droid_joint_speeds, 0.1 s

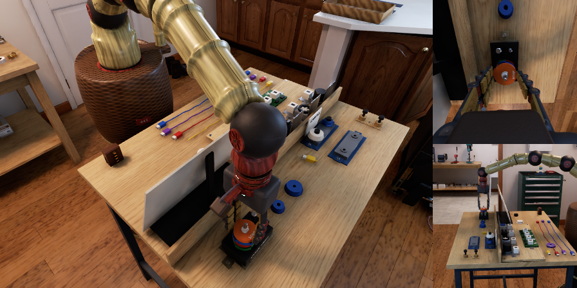R joints -3 59 12 41 0 68 -106, 852 43 86, -1 0 -100, 94 33 -1, 52. Torso joints 263. Base. Camera 1081 -153 612, -64 35 -68, 49 87 -1

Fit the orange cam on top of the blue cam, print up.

[0.00, 0.05, -0.04, -0.05, 0.00, 0.08, 0.00, 0.50, 0.000, 0.000, 0.000, 0.00]
